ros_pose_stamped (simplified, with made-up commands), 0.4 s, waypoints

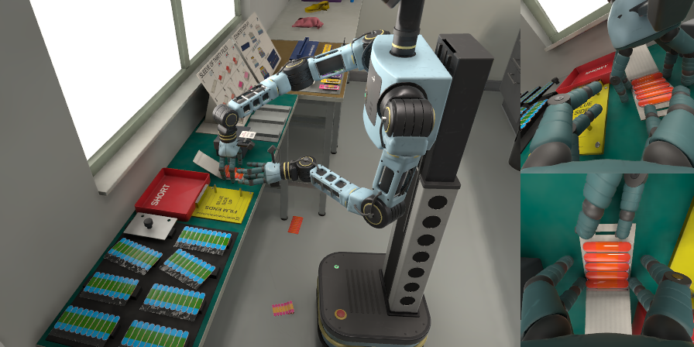R 562 -66 817, -2 0 -100, 11 99 0, 91, tips 18 -54 131, 19 53 131, -19 39 132, -19 -39 132. L 511 11 854, 99 -1 -16, -8 -91 -40, 87, tips 19 88 118, 19 -15 131, -19 -15 131, -19 65 132. Base. Camera 335 1083 1675, 9 -79 -60, -100 -8 -3
right_pose: {position: {x: 0.5616, y: -0.0661, z: 0.8169}, orientation: {x: -0.057, y: -0.998, z: -0.001, w: 0.008}}
right_gripper: {position: 0.0905}
right_thumb: {thumb_x: 0.0182, thumb_y: -0.0536, thumb_z: 0.1311}
right_index: {index_x: 0.0186, index_y: 0.0532, index_z: 0.1315}
right_middle: {middle_x: -0.0186, middle_y: 0.0389, middle_z: 0.1318}
right_ring: {ring_x: -0.0186, ring_y: -0.0394, ring_z: 0.1319}
left_pose: {position: {x: 0.5109, y: 0.0110, z: 0.8538}, orientation: {x: -0.744, y: 0.162, z: -0.636, w: 0.130}}
left_gripper: {position: 0.0868}
left_thumb: {thumb_x: 0.0190, thumb_y: 0.0882, thumb_z: 0.1184}
left_index: {index_x: 0.0186, index_y: -0.0147, index_z: 0.1311}
left_middle: {middle_x: -0.0186, middle_y: -0.0149, middle_z: 0.1312}
left_ring: {ring_x: -0.0186, ring_y: 0.0650, ring_z: 0.1317}
base: {forward: 0.0000, left: 0.0000, turn_left: 0.000}

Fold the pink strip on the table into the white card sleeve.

right_pose: {position: {x: 0.5619, y: -0.0661, z: 0.8166}, orientation: {x: -0.057, y: -0.998, z: 0.000, w: 0.011}}
right_gripper: {position: 0.0804}
right_thumb: {thumb_x: 0.0182, thumb_y: -0.0467, thumb_z: 0.1311}
right_index: {index_x: 0.0186, index_y: 0.0471, index_z: 0.1309}
right_middle: {middle_x: -0.0186, middle_y: 0.0468, middle_z: 0.1311}
right_ring: {ring_x: -0.0186, ring_y: -0.0468, ring_z: 0.1312}
left_pose: {position: {x: 0.5114, y: 0.0116, z: 0.8538}, orientation: {x: -0.745, y: 0.158, z: -0.633, w: 0.138}}
left_gripper: {position: 0.0864}
left_thumb: {thumb_x: 0.0190, thumb_y: 0.0874, thumb_z: 0.1188}
left_index: {index_x: 0.0186, index_y: -0.0148, index_z: 0.1302}
left_middle: {middle_x: -0.0186, middle_y: -0.0148, middle_z: 0.1313}
left_ring: {ring_x: -0.0186, ring_y: 0.0667, ring_z: 0.1305}
base: {forward: 0.0000, left: -0.0001, turn_left: 0.000}
